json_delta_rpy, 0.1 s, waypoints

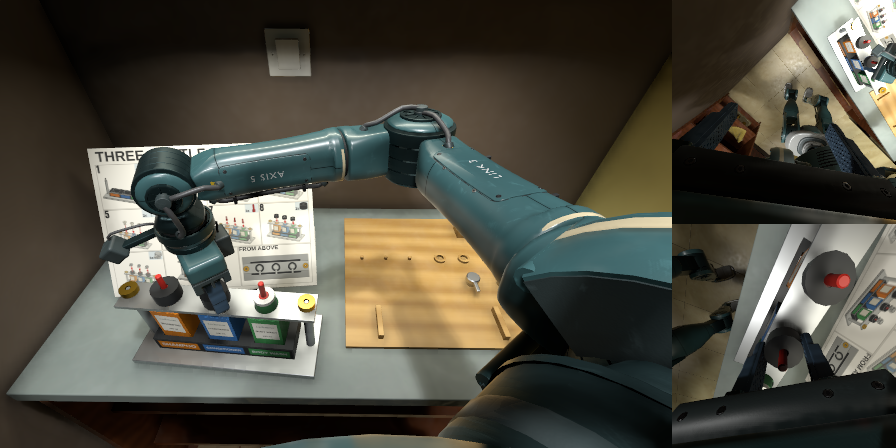R 449 -65 146, 0 -1 -100, 100 0 0, 42. L 331 253 542, 0 0 -100, 0 -100 0, 110. Base. Head -35 41. Camera 98 -49 550, 61 -43 -66, -58 -82 0

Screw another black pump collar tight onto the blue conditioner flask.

{"right": {"position": {"x": -0.2, "y": -0.2, "z": 0.0}, "rotation": {"roll": 0.1, "pitch": -0.1, "yaw": 0.5}, "grip": 0.47}, "left": {"position": {"x": 0.1, "y": 0.2, "z": -0.8}}, "base": {"forward": -0.2, "left": 0.0, "turn_left": 0.0}, "head": {"pan": 0.1, "tilt": -0.1}}
